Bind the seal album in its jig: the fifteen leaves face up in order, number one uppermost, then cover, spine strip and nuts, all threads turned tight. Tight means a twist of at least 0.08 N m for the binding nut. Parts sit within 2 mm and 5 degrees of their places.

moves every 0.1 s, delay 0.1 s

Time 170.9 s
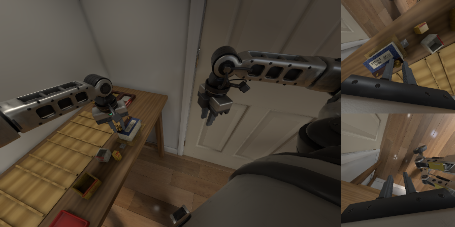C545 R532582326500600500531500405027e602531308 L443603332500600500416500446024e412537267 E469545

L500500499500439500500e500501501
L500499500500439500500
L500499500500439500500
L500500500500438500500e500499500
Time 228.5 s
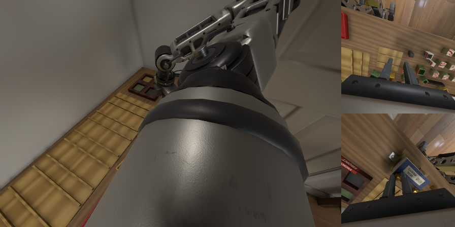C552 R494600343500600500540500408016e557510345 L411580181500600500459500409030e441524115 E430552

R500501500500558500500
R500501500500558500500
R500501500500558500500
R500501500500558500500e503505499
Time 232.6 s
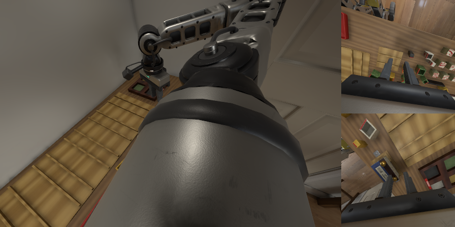C552 R483585340500600500428500569030e554517348 L411580181500600500459500409030e441524115 E430552

R487489497500485500500
R494494499500491500500
R498498500
hold
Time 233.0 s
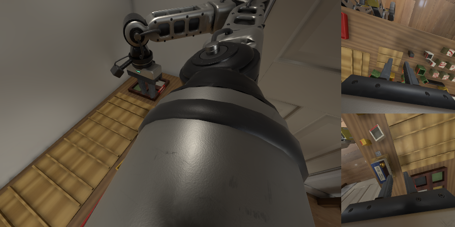C552 R477580339500600500414500551030e548520352 L411580181500600500459500409030e441524115 E430552

hold
hold
hold
hold
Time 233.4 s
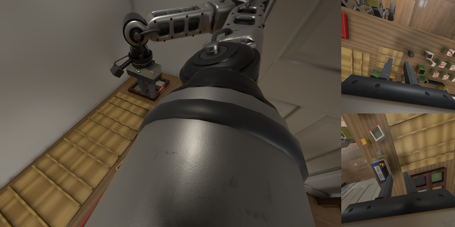C552 R477580339500600500414500551030e548520352 L411580181500600500459500409030e441524115 E430552

hold
hold
hold
hold
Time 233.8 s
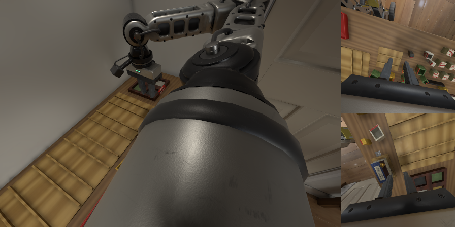C552 R477580339500600500414500551030e548520352 L411580181500600500459500409030e441524115 E430552

done
